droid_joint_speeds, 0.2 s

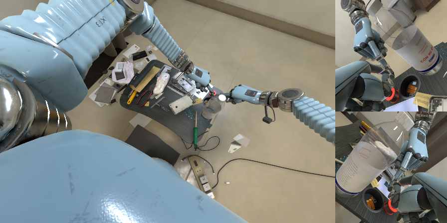R joints 87 56 -81 64 140 -39 -94, 696 -120 356, 9 -8 -99, 13 99 -7, 0, tips 34 119 86, 32 167 126, 6 63 69, -9 58 62, -21 58 56. L joints 111 49 -126 75 36 18 39, 688 52 354, 12 9 -99, -23 97 6, 0, tips 34 -119 86, 32 -167 126, 6 -62 69, -9 -58 63, -21 -58 57. Torso joints 15. Camera 277 29 925, 31 19 -93, 52 -86 0

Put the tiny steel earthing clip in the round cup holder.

[-0.14, -0.15, 0.10, -0.24, 0.00, -0.05, -0.17, 1.00, 0.000, 0.000, 0.000, 0.000, 0.000, 0.000, 0.000, 0.000, 0.000, 0.000, 0.000, 0.000, 0.000, 0.000, 0.000, -0.19, -0.10, 0.08, -0.19, -0.01, 0.03, -0.06, 1.00, 0.000, 0.000, 0.000, 0.000, 0.000, 0.000, 0.000, 0.000, 0.000, 0.000, 0.000, 0.000, 0.000, 0.000, 0.000, 0.000]
